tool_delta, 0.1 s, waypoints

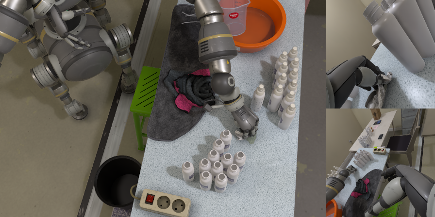R -295 886 687, 80 55 25, -4 46 -89, 81, tips 13 -10 103, 18 89 104, 3 90 105, -11 90 102, -24 88 86. L 158 1221 476, 14 98 -17, -59 22 78, 0, tips 11 -39 105, 20 -42 105, 1 -41 106, -11 -38 102, -23 -40 92. Camera 1234, -8 90 43, 100 9 0

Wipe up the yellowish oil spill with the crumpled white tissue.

R500501501 L493485505500500499500t504477489i496515493m502508496r500500500l500500500
